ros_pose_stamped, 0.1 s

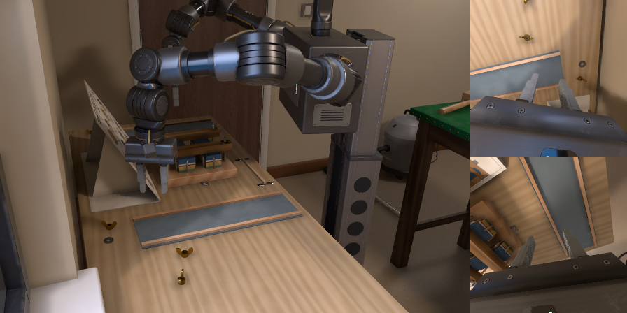R 520 -222 149, 0 0 -100, 5 -100 0, 56. L 566 457 151, 0 0 -100, 98 -19 0, 40. Base. Camera 488 1395 661, -11 -90 -42, -99 11 2
right_pose: {position: {x: 0.5198, y: -0.2224, z: 0.1492}, orientation: {x: -1.000, y: -0.027, z: 0.001, w: 0.001}}
right_gripper: {position: 0.0561}
left_pose: {position: {x: 0.5656, y: 0.4569, z: 0.1508}, orientation: {x: -0.770, y: -0.638, z: 0.001, w: 0.000}}
left_gripper: {position: 0.0401}
base: {forward: 0.0000, left: 0.0000, turn_left: 0.000}

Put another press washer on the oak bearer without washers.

right_pose: {position: {x: 0.5181, y: -0.2226, z: 0.1503}, orientation: {x: -1.000, y: -0.027, z: 0.000, w: 0.001}}
left_pose: {position: {x: 0.5633, y: 0.4571, z: 0.1515}, orientation: {x: -0.770, y: -0.638, z: 0.000, w: 0.000}}
base: {forward: 0.0159, left: -0.0006, turn_left: -0.072}
